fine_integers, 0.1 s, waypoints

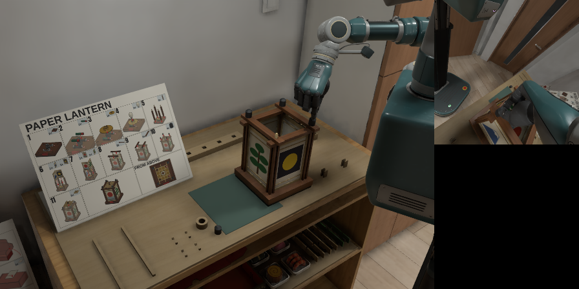R 310 -232 264, 1 0 -100, 7 100 0, 0, tips 15 41 124, 19 50 125, 7 43 69, -10 41 62, -22 40 56. Base. Camera 50 780 881, 39 -71 -58, -88 -48 0
30959,-23182,26402,1105,31341,63,0,1517,4058,12446,1853,4964,12525,655,4313,6943,-962,4052,6178,-2165,4016,5554,0,0,0

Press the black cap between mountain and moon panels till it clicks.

30926,-23201,25554,1071,31342,172,0,1810,6719,11199,2156,2433,11183,654,4307,6833,-963,4059,5951,-2105,4052,5474,-6,38,-1
